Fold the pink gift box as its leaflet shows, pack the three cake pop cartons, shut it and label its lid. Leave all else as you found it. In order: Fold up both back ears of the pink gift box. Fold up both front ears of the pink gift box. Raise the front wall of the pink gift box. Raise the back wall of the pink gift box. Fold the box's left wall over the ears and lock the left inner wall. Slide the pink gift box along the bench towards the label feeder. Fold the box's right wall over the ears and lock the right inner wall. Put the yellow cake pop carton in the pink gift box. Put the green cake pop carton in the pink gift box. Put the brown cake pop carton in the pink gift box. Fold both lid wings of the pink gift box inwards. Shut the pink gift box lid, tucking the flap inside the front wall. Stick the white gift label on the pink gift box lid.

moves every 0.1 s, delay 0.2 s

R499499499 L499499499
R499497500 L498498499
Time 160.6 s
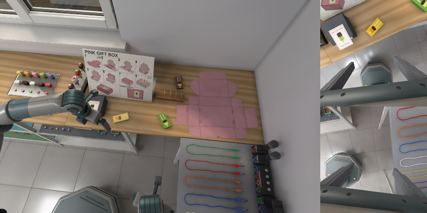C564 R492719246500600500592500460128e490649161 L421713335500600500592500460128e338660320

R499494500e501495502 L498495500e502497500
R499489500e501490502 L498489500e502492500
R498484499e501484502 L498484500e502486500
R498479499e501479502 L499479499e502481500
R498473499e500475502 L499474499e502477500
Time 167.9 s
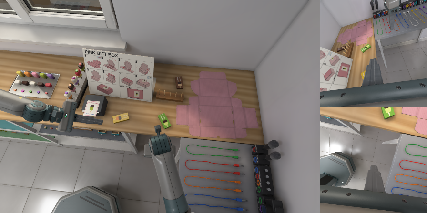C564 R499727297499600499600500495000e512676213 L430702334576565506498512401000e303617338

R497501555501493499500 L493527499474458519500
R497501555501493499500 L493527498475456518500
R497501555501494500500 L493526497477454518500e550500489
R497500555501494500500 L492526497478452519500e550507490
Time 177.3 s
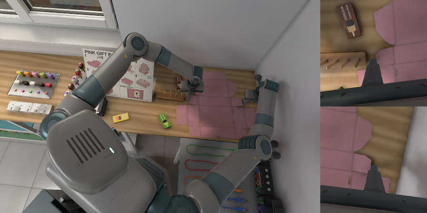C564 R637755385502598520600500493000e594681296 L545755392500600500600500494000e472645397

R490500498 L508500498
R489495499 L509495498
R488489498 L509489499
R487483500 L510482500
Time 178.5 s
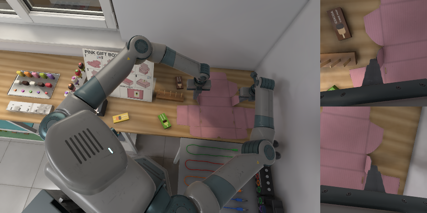C564 R625748385498598521600504494000e598682290 L557749391504600500600496493000e477645393

R467513500501496515500 L528513498499500483500
R473518501501497513500 L524519499499500486500
R479521501500498509500 L518520500500500491500
R485519500 L512519499
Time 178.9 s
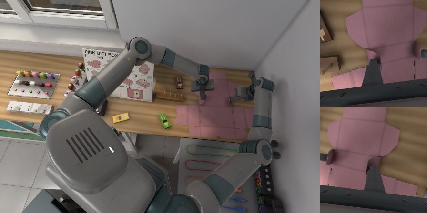C564 R613750386478595522597522499000e596685292 L569751390523597498597477493000e476649394

R491514499 L507515499
R494510499 L503511499
R496506499 L501506499500500499500
R498501499500500499500 L498501499
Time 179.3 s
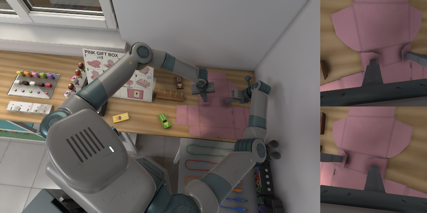C564 R608757387470593522595530500000e593689294 L575758390530595498595470493000e477655393

R504488499500501496500 L493489499500500503500e504491498
R511475499500502492500 L486476500500500508500e503480498
R525466498500503487500 L473467500501500513500
R535466497499504483500 L461466500501500517500
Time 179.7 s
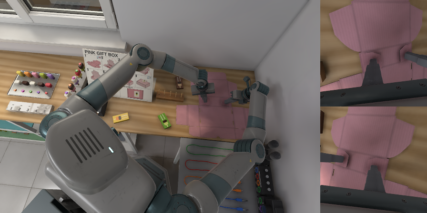C564 R608758386472593521596529500000e593689293 L575758390530595498595470493000e477656393

R544471497499504481500 L452471501501500520500
R547476496499504481500 L449476499500500520500
R539485484496503487500e507483498 L457485487500500515500e497481499
R526493471492501493500 L469492472e499483499
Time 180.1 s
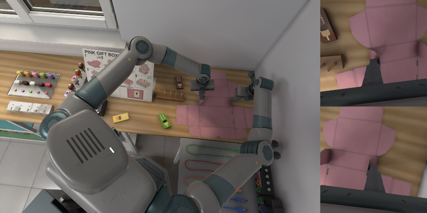C564 R618747386489597521599512496000e597683290 L564748390513599500599487493000e477645393

R517498461490500497500 L477498461
R513501456488500499500 L481500457
R511507449487500500500 L483505454
R510513442485500501500 L485510452e507496494
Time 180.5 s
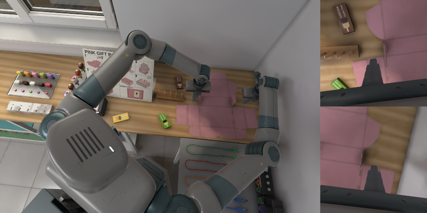C564 R630744378501599514600500494000e601679287 L552744384500600500600500493000e476638393

R509518436484500501500 L486514450e512499491
R509519434484500501500 L487515449e515501489
R509519433484500501500 L487515448e516502488
R508518437485500501500 L486515449
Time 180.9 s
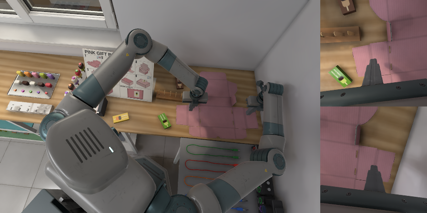C564 R633748359500600498600500494000e604680280 L546747368500600500600500493000e478635392

R506511456489500500500 L486515449
R502505477 L487514452
L491509466
L494504482
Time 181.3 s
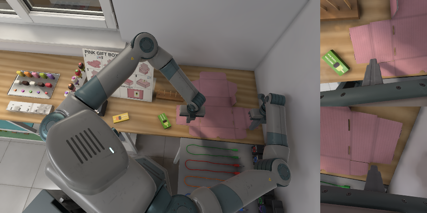C564 R636754338499598481600500494000e607682271 L542753350500600500600500493000e483635387

L497501494
hold
hold
hold
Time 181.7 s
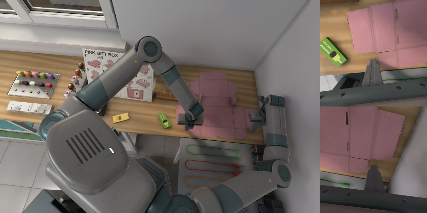C564 R636755336499598479600500494000e607682271 L540755342500600500600500493000e487636384

R497508498500501500500 L501508499
R495516496 L502517498
R494518496 L503518498
R494512498 L503513499e502518500
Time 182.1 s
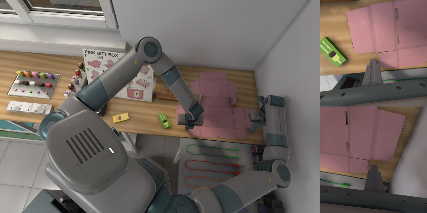C564 R636756336499598479600500493000e607682271 L540757342500600500600500493000e487637384

R492505499 L505506500e499515502
R490501500e499501501 L505502500e499516503
R490500500 L506501500
R492500500 L506500500
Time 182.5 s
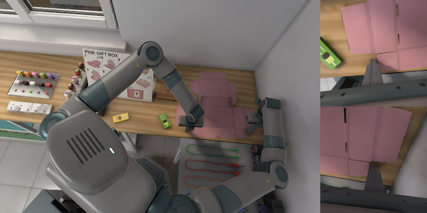C564 R634760336499598479600499493000e606685270 L541761341500600500600500493000e488643384

R494497500 L505497499
R493493500 L506493499
R492486500 L507486499
R490479501500500502500 L508478500
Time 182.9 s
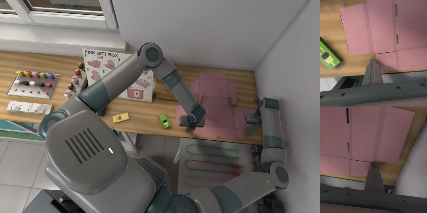C564 R633760336500598479600498492000e606685269 L542761341498600500600502493000e488645384

R486475501 L511474500
R485477501 L511475499
R497490500 L500488500
R511506500 L487504500
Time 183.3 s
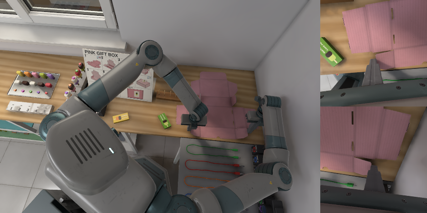C564 R632754336500598479600498492000e607683268 L544755341498600500600502493000e488642384

R515519500 L483519501e494508506
R510523500 L487524500
R501517499 L496519500
R495508499 L503509499
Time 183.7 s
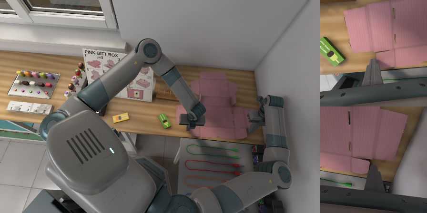C564 R634756336498598479600500492000e607683269 L541757342500600500600500493000e486641385

R491500499 L507500499
R489495499 L509495499
R488488500 L508489499
R487483500501500500500e502494498 L510483499
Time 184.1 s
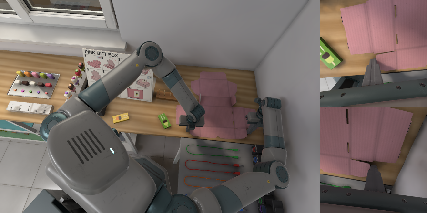C564 R633759336498598479600500493000e606685269 L542760341500600500600500493000e487644384

R483479501503500500500e504493491 L515477499
R478477500506500501500e506495483 L520475499500500498500
R473480500510500503500e508498474 L525477499500500496500
R468485499512501506500 L531481499500500494500
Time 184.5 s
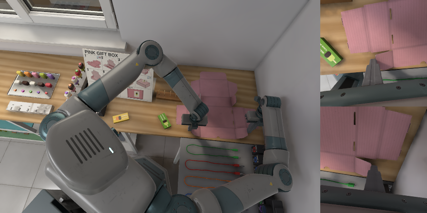C564 R630753336500598481600498492000e608683267 L545754341498600500600502493000e488642383

R463493498513501511500 L535489499500500489500
R462497499513501514500 L536495498499499486500
R462500500509501517500 L535501498499499482500
R463505500505501517500 L533506498499500482500e499509502
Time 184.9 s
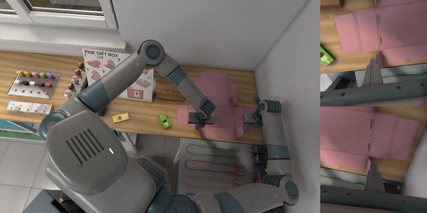C564 R620749336493600495599506492000e610683257 L556749341506600500600494493000e490639381

R467512501502500516500 L529514498500500483500
R472519501501500514500 L525519499500500486500
R479520501 L519520499500500491500
R485519500500500505500 L512519499
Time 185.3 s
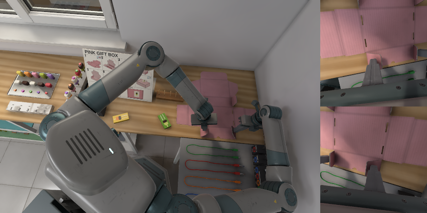C564 R609752336475597502597525492000e609687251 L567752340525597498597475493000e489641382

R491514500 L506514499
R494511499 L503510499500500499500
R497506500 L500506500
R499501499500500499500 L498501500500500500500
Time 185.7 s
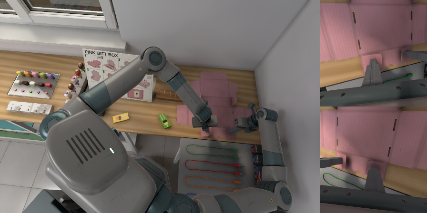C564 R604758337469595502595531493000e608692252 L571758339530595498595469493000e491648381

R504489499500500496500 L493489500500500504500
R512476499500500492500 L486476500500500508500e500480499
R525467499500500486500 L473467501501500513500e498471500
R535467498499500482500 L462467501501500517500e497471500
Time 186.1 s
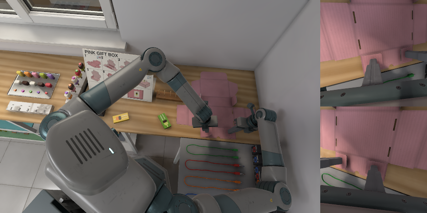C564 R605757337471596502595529493000e607692252 L571757339528596498596471493000e491649381

R539472497499500480500 L456472501501500520500e497478500
R538478498499500481500 L459478501500500520500e500486498
R526485498499500486500 L471486500500500514500
L484493500500500508500
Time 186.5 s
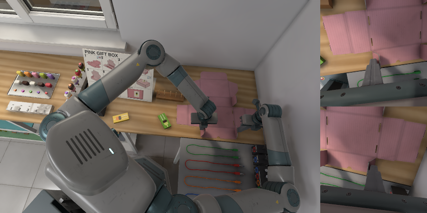C564 R616747336491600501599509492000e610685251 L559747340510600500599490493000e490639381

hold
R500498500
hold
hold
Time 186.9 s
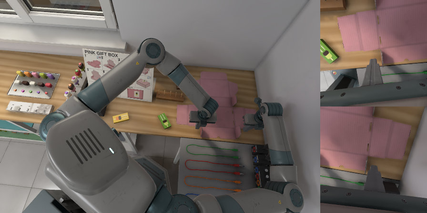C564 R622745335500600500600500492000e611682251 L554745341500600500600500493000e490636380

hold
R490489515502485502540 L500497495500501498500
R480480530504471504540 L501496491500501496500
R470478539506460505540 L501495489500501494500
R463485538506457505540 L501495488499500494500
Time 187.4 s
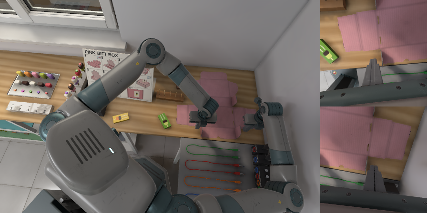C564 R621744336499600500600501496016e611682252 L554745340500600500600500493000e490636380

R459493533506456505534 L501494488500500494500
R456499530506456505500 L502494487500500494500
R454504527507456506500 L501494487500500494500
R453508525507457506500 L501495487499501494500
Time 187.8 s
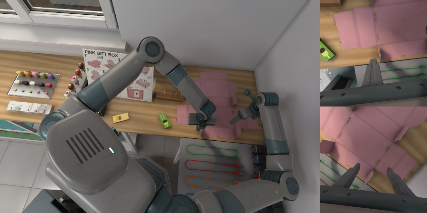C564 R611739350492600505590505544090e610681262 L554743337507600499599493493000e490634381

R451516522507457506500e488510525 L501495487499501494500
R449524518506457506500 L501495487499501494500e501496498
R448534513506457505500 L501495487500500494500
R451540508506459505500 L503495487500500494500
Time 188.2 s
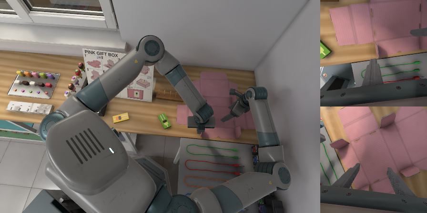C564 R595741359482598506556505583090e606684270 L555742332514599499599486492000e489632380

R465538504505471504500 L509498486
R482531502 L516505487
R495527500 L514524493
R500525499 L508541500e507545500
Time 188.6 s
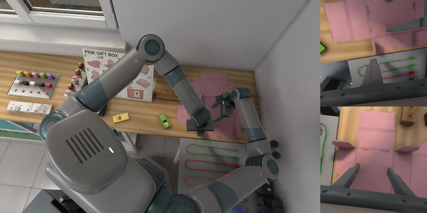C564 R580754363475597502512501599090e601690277 L557740328520598499598480492000e490630379

R500518500 L502537507e499545508
R500515500 L500522511e495529509
L500503513
L501494513
